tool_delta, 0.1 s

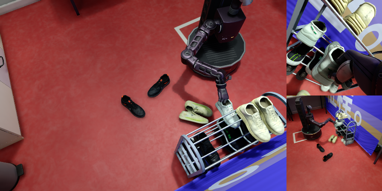R 462 1320 556, 1 98 -19, 25 -18 -95, 1, tips 12 24 104, 21 39 104, 5 38 103, -9 36 47, -18 35 43. Base. Camera 1743, -6 90 42, 100 7 0

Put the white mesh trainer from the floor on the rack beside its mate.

R511548506500501494499t506537481i496493497m497479481r500500500l501499501 B500500500
